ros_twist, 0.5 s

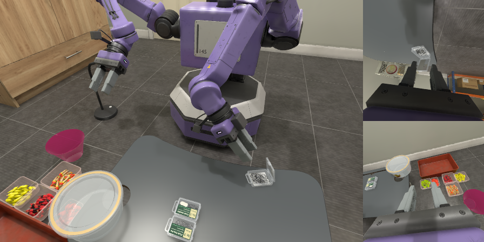R 528 -284 458, 82 -4 -57, -5 -100 0, 40. L 537 197 350, 12 68 -72, -98 18 0, 36. Camera 948 166 775, -71 -29 -64, -36 93 -2

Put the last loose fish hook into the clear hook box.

right_twist: {linear: {x: 0.000, y: 0.000, z: 0.000}, angular: {x: 0.00, y: 0.00, z: 0.00}}
right_gripper: {position: 0.040}
left_twist: {linear: {x: -0.104, y: -0.028, z: 0.075}, angular: {x: 0.00, y: 0.00, z: 0.00}}
left_gripper: {position: 0.040}
